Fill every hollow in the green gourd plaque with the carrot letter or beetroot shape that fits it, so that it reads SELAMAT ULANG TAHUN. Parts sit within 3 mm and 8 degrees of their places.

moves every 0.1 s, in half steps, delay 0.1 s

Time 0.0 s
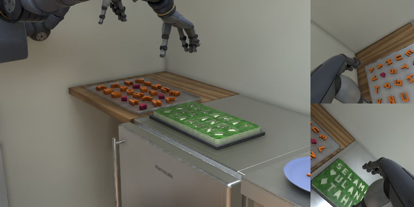C517 R513562593500600500571500570096t515488623i521606624m504606625r487607622l472604602e475500499 L456549689500600500429500430096t515512623i521394624m504394625r487393622l472396602e383556686

hold
B497500498
B488500492
B475500483
B463501475
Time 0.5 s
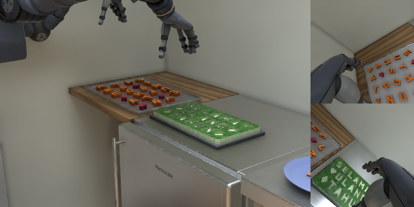C517 R512563589500600500572501569096t515488623i521606624m504606625r487607622l472604602e473500496 L456549686500600499428499431096t515512623i521394624m504394625r487393622l472396602e383556685

R492494488 B453501468
L493492489 B445502464
B439502460
B436502458
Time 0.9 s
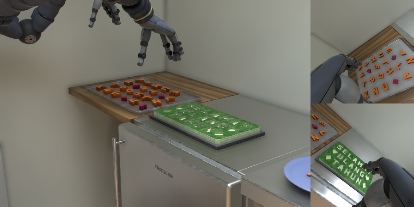C517 R496562559500600500579500562096t515488623i521606624m504606625r487607622l472604602e450501474 L450548660500600500421500438096t515512623i521394624m504394625r487393622l472396602e378556669

R497498500 L499500502 B436502459
B438503459
B442502462
B449502468
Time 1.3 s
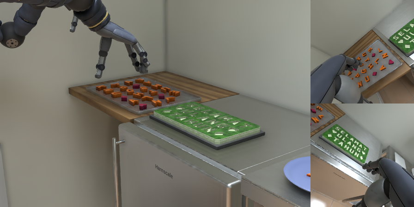C517 R471562523500600500586500551096t515488623i521606624m504606625r487607622l472604602e415501445 L439548630500600500414500449096t515512623i521394624m504394625r487393622l472396602e369556648

B458501474
R505502507 B468501479
L505504507 B480501488
R506502505 L503504505 B494500494
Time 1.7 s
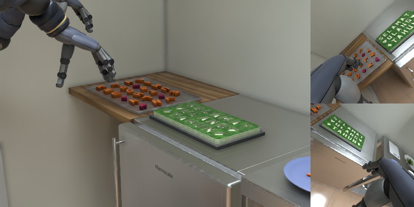C517 R454562504500600500589500545096t515488623i521606624m504606625r487607622l472604602e390501428 L430548613500600500411500455096t515512623i521394624m504394625r487393622l472396602e361556635

B506500493
L508506506 B517500482
R506504502 B527500468
L505502497 B536499454
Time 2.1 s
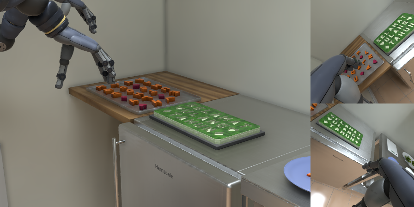C517 R456562501500600500591500542096t515488623i521606624m504606625r487607622l472604602e388501426 L436548611500600500409500458096t515512623i521394624m504394625r487393622l472396602e364556634

B544498443
R501502496 L505500494 B552497436
R503502497 B558497431
B562496426
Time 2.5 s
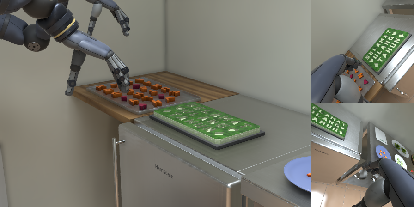C517 R466562483500600500597500525096t515488623i521606624m504606625r487607622l472604602e386501421 L465548594500600500403500475096t515512623i521394624m504394625r487393622l472396602e396556630

B563496423
R500500497 B563495423
B562495425
B559496430
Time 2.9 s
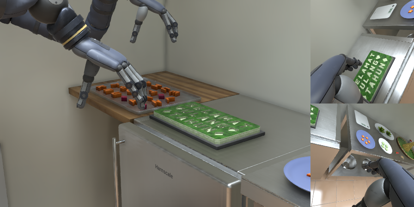C517 R475562457500600500600500502096t515488623i521606624m504606625r487607622l472604602e383501415 L500549565500600500400500498096t515512623i521394624m504394625r487393622l472396602e440556616

B553497438
B546497446
B538498454
B529498467
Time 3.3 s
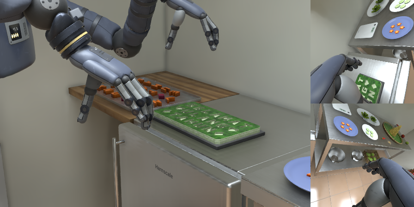C517 R479563434500600500599500484096t515488623i521606624m504606625r487607622l472604602e379501411 L523549537500600500401499516096t515512623i521394624m504394625r487393622l472396602e474556597

R496498502 L495496503 B519499479
B508499492
R499496507 L496498507
hold
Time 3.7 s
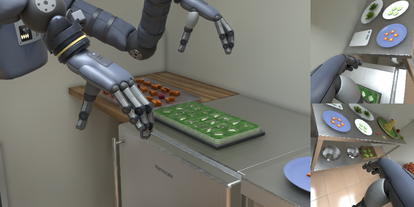C517 R479563428500600500598500479096t515488623i521606624m504606625r487607622l472604602e379501409 L529549528500600500402499521096t515512623i521394624m504394625r487393622l472396602e487556588

hold
L501500498
hold
hold
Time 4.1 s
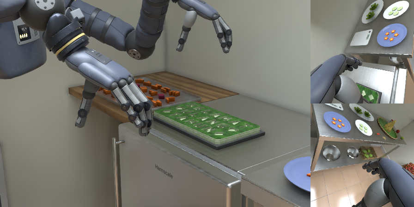C517 R479562429500600500598500479096t515488623i521606624m504606625r487607622l472604602e379500410 L528549529500600500402500521096t515512623i521394624m504394625r487393622l472396602e486556589

hold
hold
hold
Li498500500m500512501r500507501l500501501
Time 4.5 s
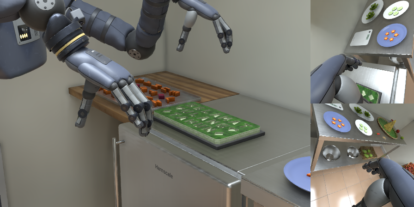C517 R479562429500600500598500479096t515488623i521606624m504606625r487607622l472604602e379500410 L528548529500600500402500521096t515512623i521394624m504394625r487393622l472396602e486556589

Li496500500m500543488r500533498l502518507
Li495500500m501559464r502562474l505549500
Lm502545454r502556453l507563474
Li498500500m502521465r503532451l505544454
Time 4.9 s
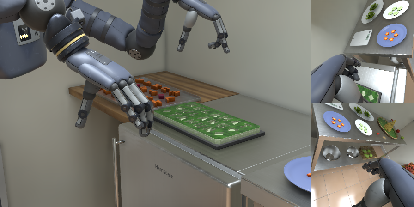C517 R479562428500600500598500479096t515488623i521606624m504606625r487607622l472604602e379500410 L528549529500600500402500521076t515512623i517395624m505446603r487443610l474431608e486556588

Ll503517458
Lm501502493r500501490l500501479
Lm500500495l501500496
L498504512500502500500t500493501i500507501r500499496l501500498e502502517
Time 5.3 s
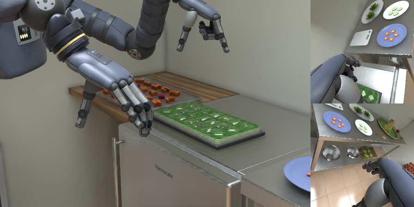C517 R479562428500600500598500479096t515488623i521606624m504606625r487607622l472604602e379500410 L528549529500600500402500521071t515512623i516395624m506457577r490461570l478462561e486556588

L497510534500504500500t500488501i500511501e506500549
L497518560500506500500t500487501i500512501e507500589
L496526586500508500500t500487500i500513500e502494622
L495532600500508500500t500487500i500514500e489498632
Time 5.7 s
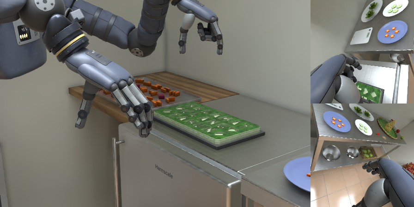C517 R479563428500600500598500479096t515488623i521606624m504606625r487607622l472604602e379500410 L527551537500600500403500525053t515500624i516407625m506456574r490460566l479461560e487556599

L492534603499508502500t500487500i500513500e473512620
L492534600499508502500t500496500i500503500
L493534599500506500500t500485499i500513499m500500498r500500498l500499498
L493534599500506500500t500497500i500504500m500501500r501500500l500499500
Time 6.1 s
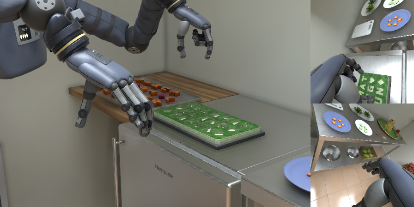C517 R479562429500600500598500479096t515488623i521606624m504606625r487607622l472604602e379500410 L526559559500600500405500530035t515488624i516419625m506456574r490460566l479461560e481558625

L494534601502508501500t500497500m500500501
L494534601502508501500t500502500m500500501r500500501l500500501
L494536601500508500500
L493536599500506500500
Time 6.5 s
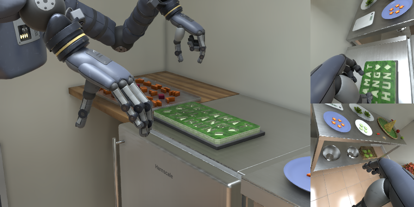C517 R479562429500600500598500479096t515488623i521606624m504606625r487607622l472604602e379500410 L524566581500600500406500535028t515483624i516424625m506456575r490460566l479461560e467561646

L493536599500506500500
L493536599500508500500
L495536600500508500500
L495538600500508500500
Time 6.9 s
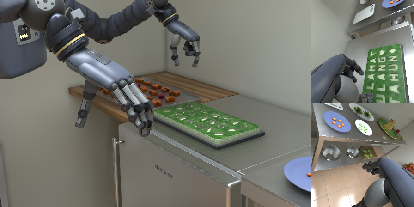C517 R479562429500600500598500479096t515488623i521606624m504606625r487607622l472604602e379500410 L522574603500600500409500541028t515483624i516424625m506456574r490460566l479461560e449556664

L493538599500506500500e427458546
L493538599500506500500e433480530
L492540597502508501500e442506514
L493540599502508501500e448522503
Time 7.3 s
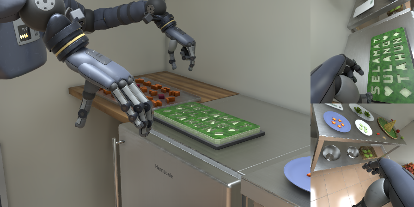C517 R479562429500600500598500479096t515488623i521606624m504606625r487607622l472604602e379500410 L520582624500600500411501546028t515483624i516424625m506456574r490460566l479461560e432548674

L493542599500506500500
L493542599502506501500
L492544597502508501500
L493544596502508501500
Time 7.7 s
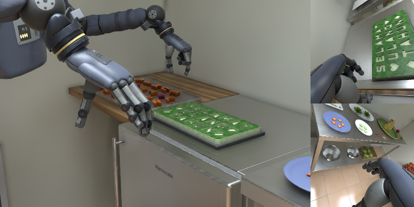C517 R479562429500600500598500479096t515488623i521606624m504606625r487607622l472604602e379500410 L519591645500600499414500550028t515483624i516424625m506456574r490460566l479461560e423553674

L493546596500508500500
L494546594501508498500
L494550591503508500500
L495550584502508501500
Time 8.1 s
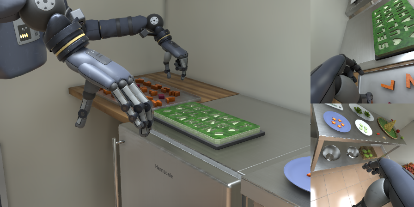C517 R479562429500600500598500479096t515488623i521606624m504606625r487607622l472604602e379500410 L517601666500600499417501555028t515483624i516424625m506456574r490460566l479461560e420557673

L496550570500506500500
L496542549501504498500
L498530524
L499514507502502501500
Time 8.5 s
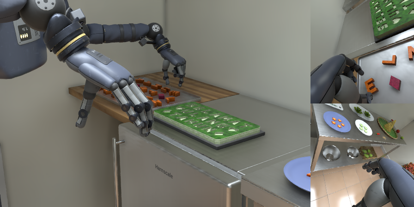C517 R479562429500600500598500479096t515488623i521606624m504606625r487607622l472604602e379500410 L516611679500600499419501559028t515483624i516424625m506456574r490460566l479461560e423559671

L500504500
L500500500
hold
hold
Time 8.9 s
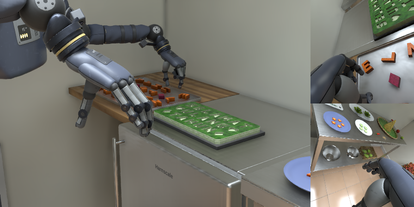C517 R479562429500600500598500479096t515488623i521606624m504606625r487607622l472604602e379500410 L516613680500600499419500559028t515483624i516424625m506456574r490460566l479461560e424559671

hold
L512500486501496498500
L527502471501494498500
L541504454500492500500
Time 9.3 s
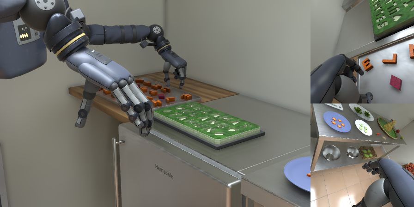C517 R479562429500600500598500479096t515488623i521606624m504606625r487607622l472604602e379500410 L517613678500600500418500558028t515483624i516424625m506456574r490460566l479461560e425559671

L548504446500492500500
L537504458
L519502477
L506500492
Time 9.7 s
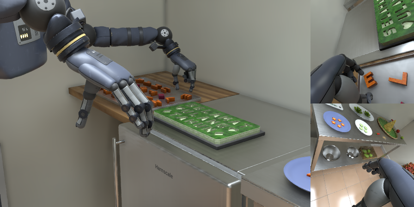C517 R479563428500600500598500479096t515488623i521606624m504606625r487607622l472604602e379500410 L526614669500600500416500554028t515483624i516424625m506456574r490460566l479461560e430561669

L501500498
hold
hold
L505508494
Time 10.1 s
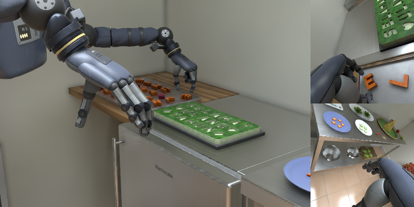C517 R479562429500600500598500479096t515488623i521606624m504606625r487607622l472604602e379500410 L526614668500600500416500554028t515483624i516424625m506456574r490460566l479461560e431561668

L507516488
L506518490e507502498
L503516497e504502498
L502514501
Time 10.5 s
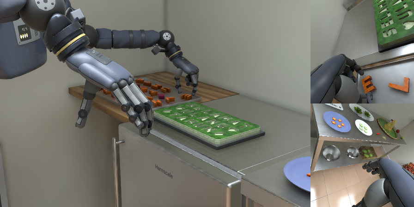C517 R479562429500600500598500479096t515488623i521606624m504606625r487607622l472604602e379500410 L528617666500600500416500554028t515483624i516424625m506456574r490460566l479461560e432562668

L500512500
hold
hold
hold
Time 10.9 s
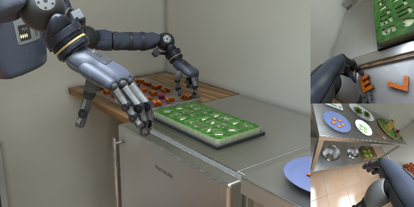C517 R479562429500600500598500479096t515488623i521606624m504606625r487607622l472604602e379500410 L528619667500600500416500554028t515483624i516424625m506456574r490460566l479461560e432563667

L500502500500502500500t500495500i500504500
hold
L500502500i500504500
Lt499496500i499504500
Li499504500
L500498500t500497500i500504500
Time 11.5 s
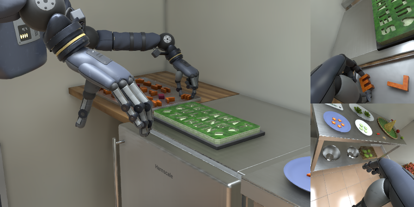C517 R479562429500600500598500479096t515488623i521606624m504606625r487607622l472604602e379500410 L528619667500600500417500555020t515478624i515428625m506456574r490460566l479461560e433563667

L500486500t501498500
L500474500500498500500t501494499i501507499m500500497r500500497l500500498
L500468497500484500500t501492498i501508498l501500497
L500468487500472500500t501490498i501509498m500500497r500500497
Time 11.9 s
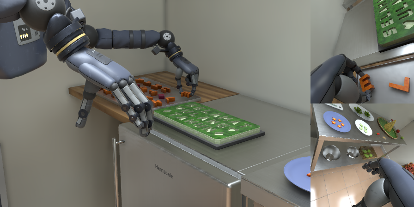C517 R479562429500600500598500479096t515488623i521606624m504606625r487607622l472604602e379500410 L528616667500600500415500553019t515477624i515430626m506456573r490460565l478461559e432562667

L503466471500466500500m500500497r500500497l501499497
L506466455500464500500m500500497r500500497
L508470447500464500500m500500497l500500498
L508476444498464499500m500500497r500500497l500500498
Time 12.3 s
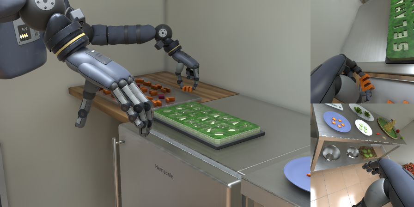C517 R479562429500600500598500479096t515488623i521606624m504606625r487607622l472604602e379500410 L529609659500600500405500530018t515477624i516430625m506456569r490460561l479460555e428560670

L508482444497464500500
L507488441499466502500m500500497r500499497l500499498
L509488440500466500500
L509492440500464500500m500500497l500499498
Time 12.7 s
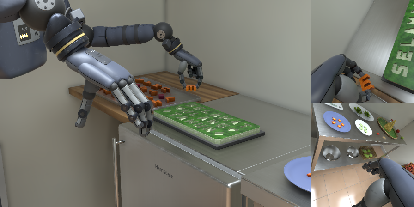C517 R479562429500600500598500479096t515488623i521606624m504606625r487607622l472604602e379500410 L531605647500600500400500505018t515477624i515430625m506456566r490460558l478459553e429562669

L509494440500464500500
L509496440500464500500m500499498r500499499
L509498440500464500500
L509502440499464502500
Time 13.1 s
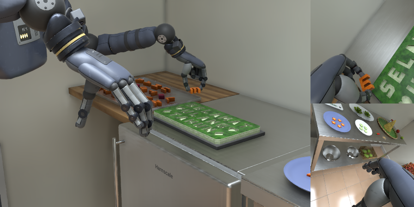C517 R479562429500600500598500479096t515488623i521606624m504606625r487607622l472604602e379500410 L533604634500600500403500478019t515477624i515430625m506456563r490459557l478459552e435569661

L507510441499466502500r499499499
L508516444500466500500
L506522455500466500500
L506526468500470500500
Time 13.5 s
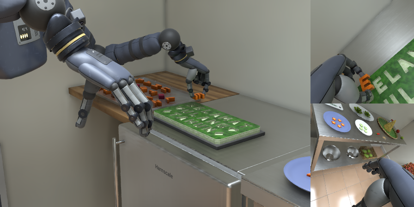C517 R479562429500600500598500479096t515488623i521606624m504606625r487607622l472604602e379500410 L535606621500600499412500453019t515477624i515430625m506455563r490458556l478459551e443578649

L503520484500484500500
L499512494
L498506499500500500500
hold
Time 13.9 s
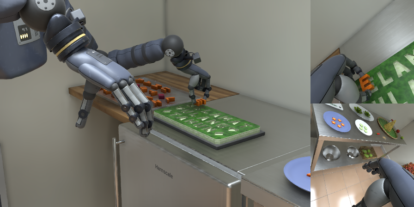C517 R479562429500600500598500479096t515488623i521606624m504606625r487607622l472604602e379500410 L535610618500600499417500444019t515477624i515430625m506455563r490458556l478459551e446582643

hold
hold
L500510500
L499520502
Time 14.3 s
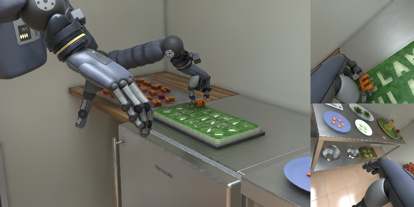C517 R479562428500600500598500479096t515488623i521606624m504606625r487607622l472604602e379500410 L535610618500600500417500444019t515477624i515430625m506455563r490458556l478459551e446582643

L499522502
L499516502
L500508500
hold
